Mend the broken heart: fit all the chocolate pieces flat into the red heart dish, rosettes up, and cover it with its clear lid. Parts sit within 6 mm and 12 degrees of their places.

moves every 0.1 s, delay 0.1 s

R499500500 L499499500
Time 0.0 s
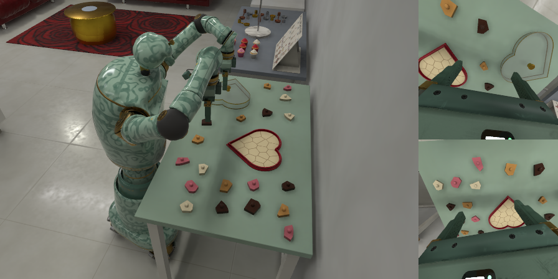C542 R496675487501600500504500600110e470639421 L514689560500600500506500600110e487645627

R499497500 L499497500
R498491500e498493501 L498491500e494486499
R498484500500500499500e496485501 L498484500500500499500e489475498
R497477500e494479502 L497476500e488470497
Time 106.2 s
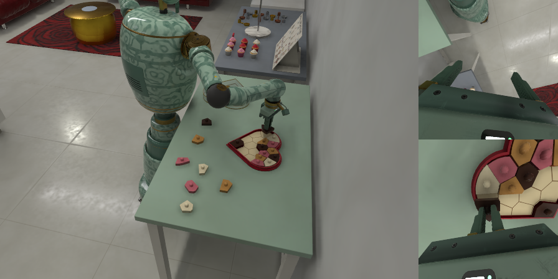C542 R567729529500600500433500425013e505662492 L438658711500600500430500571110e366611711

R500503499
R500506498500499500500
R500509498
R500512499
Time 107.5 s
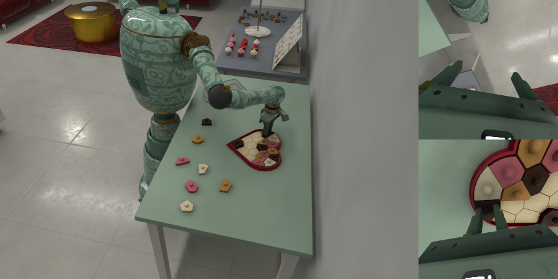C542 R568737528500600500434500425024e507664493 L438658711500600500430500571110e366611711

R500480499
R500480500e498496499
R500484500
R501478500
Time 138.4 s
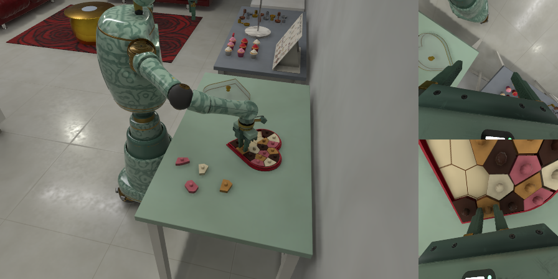C542 R536737500500600500559500419023e471656482 L471658689500600500484500599110e412610731

R494480495
R488485489500501500514
R478492480500503500500
R468498471500504500500
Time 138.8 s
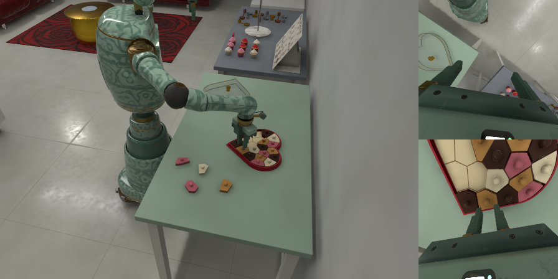C542 R534729498500600500558500419038e467653479 L471658689500600500484500599110e412610731

R461500465500504500500
R459500463500504500500
R459499463500504501500
R459500462500504501500
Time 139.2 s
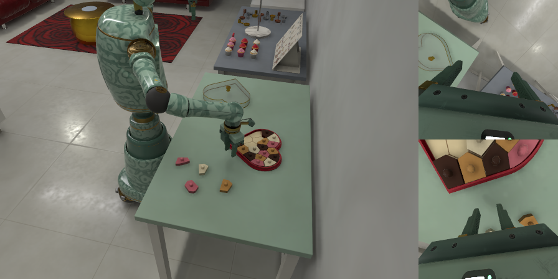C542 R519729484501600500553499415037e450653471 L471658689500600500484500599110e412610731

R458500462500505501500
R458500462500505500500e458500494
R459500463500504500500e460502496
R459500463500504500500e462501500
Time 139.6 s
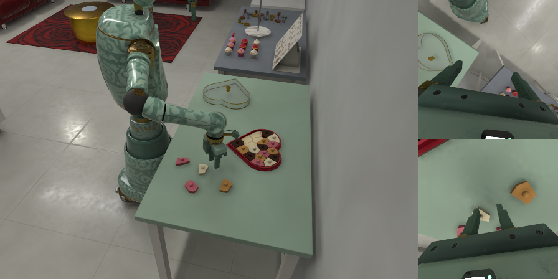C542 R501729467500600500547500412037e431652467 L471658689500600500484500599110e412611731

R461499464500504501500e468500501
R464500467500504501500
R474502476500503500500
R483503485500502500500
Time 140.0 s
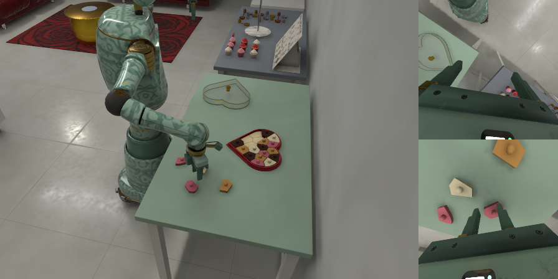C542 R485729451500600500542500409037e417652467 L471658689500600500484500599110e412610731

R493502493
hold
hold
hold
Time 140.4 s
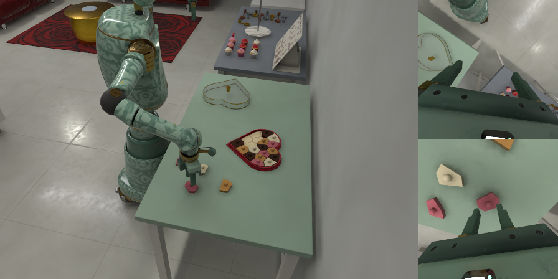C542 R480730447500600500541500409037e414652467 L471658689500600500484500599110e412610731

R500508500
R500516500
R501518500
R501516500
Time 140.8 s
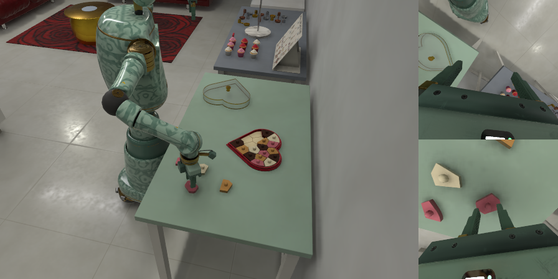C542 R481734447500600500541500409037e416653467 L471658689500600500484500599110e412610731

R499510500
R499503501500500500463
hold
hold
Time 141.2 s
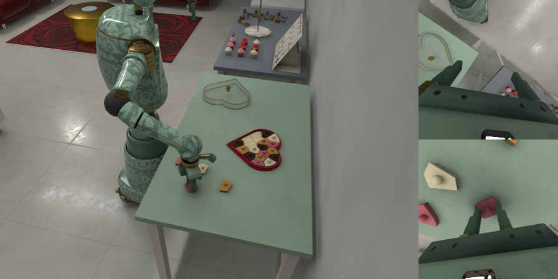C542 R481738447500600500540500409017e417653467 L471658689500600500484500599110e412610731

hold
R501497500
R505484504500497500500
R511471511500494500500e498497500
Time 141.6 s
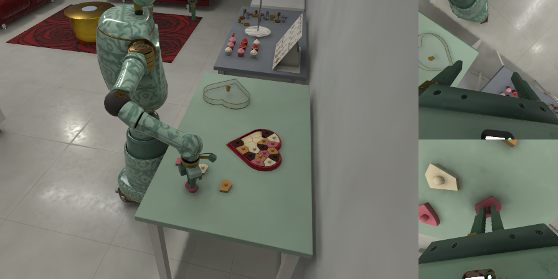C542 R481737447500600500541500409013e417653467 L471658689500600500484500599110e412610731

R522469522500488500500e507499499
R533475531500482500500
R539486536500479500500
R541495538500478500500
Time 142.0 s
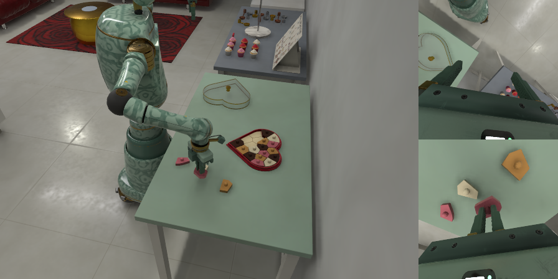C542 R492725458500600500559499419013e420652467 L470658689500600500484500599110e412610731

R542499539500478500500
R541499539501478500500
R541499539501477500500
R542499539500477500500
